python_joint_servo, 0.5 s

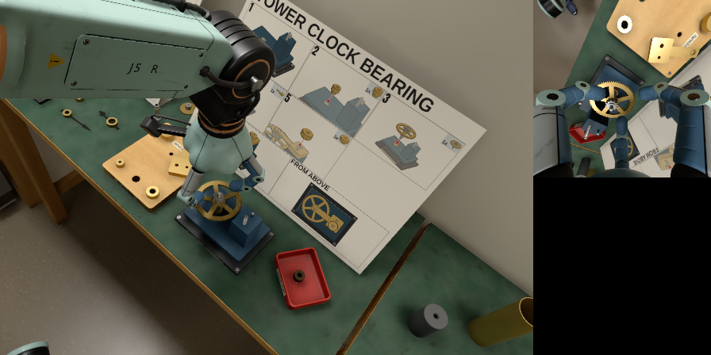R joints -12 24 81 -3 64 -16, 524 115 82, 0 0 -100, 87 50 0, 51, tips 0 -34 134, 29 16 134, -29 16 134. Torso joints 167. Base. Camera 361 -188 612, 39 44 -81, 88 -43 19
arm.servo_j([-0.218, 0.419, 1.409, -0.044, 1.121, -0.286])
arm.gripper.move(0.051)
arm.move_thumb(0.000, -0.034, 0.134)
arm.move_index(0.029, 0.016, 0.134)
arm.move_middle(-0.029, 0.016, 0.134)
torso.move(0.167)
base.move(0.000, 0.000, 0.000)

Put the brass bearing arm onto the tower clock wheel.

arm.servo_j([-0.325, 0.437, 1.409, -0.068, 1.107, 0.872])
arm.move_index(0.029, 0.016, 0.135)
arm.move_middle(-0.029, 0.017, 0.134)
